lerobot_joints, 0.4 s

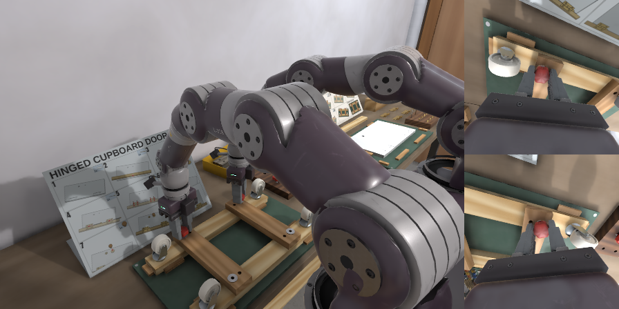R joints -8 66 21 52 0 41 162, 568 -116 67, 0 0 -100, 44 -90 0, 29. L joints -9 67 20 51 0 42 -162, 569 108 68, 0 0 -100, 15 -99 0, 29. Torso joints 843. Base. Camera 4 434 636, 65 -60 -47, -69 -72 -3
{"right_j1.pos": -8.1, "right_j2.pos": 65.8, "right_j3.pos": 21.4, "right_j4.pos": 51.6, "right_j5.pos": 0.3, "right_j6.pos": 40.8, "right_j7.pos": 162.0, "right_grip.pos": 31, "left_j1.pos": -9.1, "left_j2.pos": 66.7, "left_j3.pos": 20.2, "left_j4.pos": 51.3, "left_j5.pos": -0.2, "left_j6.pos": 41.7, "left_j7.pos": -162.2, "left_grip.pos": 31, "t1.pos": 843.3, "forward.pos": 0.0, "left.pos": 0.0, "turn_left.pos": 0.0}

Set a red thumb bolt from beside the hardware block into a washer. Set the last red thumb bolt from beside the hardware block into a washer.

{"right_j1.pos": -8.1, "right_j2.pos": 65.9, "right_j3.pos": 21.3, "right_j4.pos": 51.4, "right_j5.pos": 0.3, "right_j6.pos": 40.7, "right_j7.pos": 164.5, "right_grip.pos": 0, "left_j1.pos": -9.0, "left_j2.pos": 66.8, "left_j3.pos": 20.3, "left_j4.pos": 51.4, "left_j5.pos": -0.2, "left_j6.pos": 41.5, "left_j7.pos": -165.1, "left_grip.pos": 0, "t1.pos": 843.2, "forward.pos": 0.0, "left.pos": -0.1, "turn_left.pos": 0.0}
